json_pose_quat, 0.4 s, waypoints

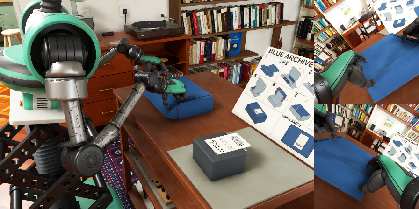R 471 -92 805, 29 23 -93, 95 7 31, 46, tips 16 5 124, 15 88 125, 6 44 74, -10 40 66, -21 39 60. L 487 94 824, 19 -22 -96, -96 15 -23, 44, tips 16 -6 125, 16 -86 126, 7 -44 74, -10 -40 66, -21 -39 60. Base. Camera -4 -962 1298, 37 81 -46, 91 -42 -2
{"right": {"position": [0.471, -0.092, 0.805], "rotation": [0.030, 0.656, 0.731, 0.185], "gripper": 0.046, "thumb": [0.016, 0.005, 0.124], "index": [0.015, 0.088, 0.125], "middle": [0.006, 0.044, 0.074], "ring": [-0.010, 0.040, 0.066], "little": [-0.021, 0.039, 0.060]}, "left": {"position": [0.487, 0.094, 0.824], "rotation": [0.001, -0.633, 0.760, -0.149], "gripper": 0.044, "thumb": [0.016, -0.006, 0.125], "index": [0.016, -0.086, 0.126], "middle": [0.007, -0.044, 0.074], "ring": [-0.010, -0.040, 0.066], "little": [-0.021, -0.039, 0.060]}, "base": [0.000, 0.000, 0.000]}

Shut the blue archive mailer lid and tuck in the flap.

{"right": {"position": [0.472, -0.091, 0.797], "rotation": [0.025, 0.655, 0.733, 0.181], "gripper": 0.042, "thumb": [0.015, 0.007, 0.125], "index": [0.016, 0.085, 0.125], "little": [-0.021, 0.040, 0.059]}, "left": {"position": [0.552, 0.054, 0.832], "rotation": [-0.060, -0.615, 0.785, -0.033], "gripper": 0.045, "thumb": [0.015, -0.005, 0.125], "index": [0.015, -0.088, 0.126]}}
